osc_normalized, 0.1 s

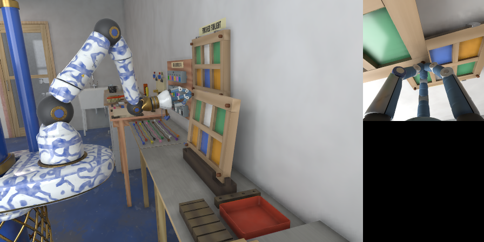R 588 183 1121, 99 3 13, -11 71 70, 0, tips 0 -6 146, 6 5 147, -7 5 147. Base. Camera 231 -914 1263, 27 94 -22, 96 -29 -4

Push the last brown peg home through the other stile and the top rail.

[-0.020, 0.003, -0.001, 0.000, 0.000, 0.000, 1.00, 0.000, 0.012, -0.009, -0.007, -0.005, -0.007, 0.000, 0.000, 0.000, 0.003, 0.000, -0.001]
